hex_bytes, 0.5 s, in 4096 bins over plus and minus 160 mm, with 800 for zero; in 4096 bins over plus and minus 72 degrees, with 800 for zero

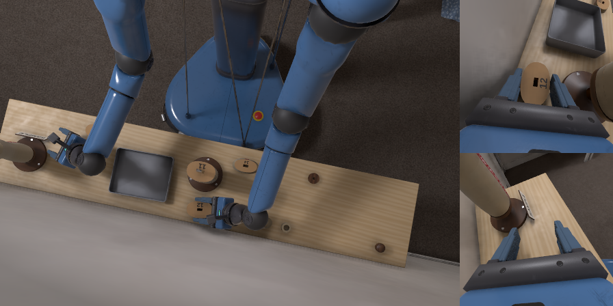R -540 1318 149, -69 65 33, 43 0 90, 68. L -96 1355 -66, -76 64 6, 9 0 100, 54. Base. Camera 1389, 0 100 9, 100 0 0

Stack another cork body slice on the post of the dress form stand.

800800800800800800471BEA85E4AF7D884980A9E6800800800
